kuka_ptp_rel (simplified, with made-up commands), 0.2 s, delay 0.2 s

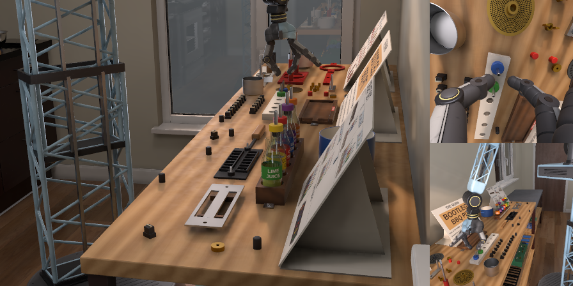R joints -87 66 -1 89 -6 20 39, 121 730 107, 6 8 -99, 59 80 10, 21, tips 0 -23 175, 30 123 159, 0 21 178, -30 124 157. Torso joints 862. Base. Camera 1930 -724 546, -81 51 -30, 54 84 -3

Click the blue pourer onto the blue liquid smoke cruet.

PTP_REL {A1 0.03, A2 1.30, A3 -0.04, A4 -0.78, A5 0.01, A6 -0.49, A7 0.00}
GRIP(21.0)
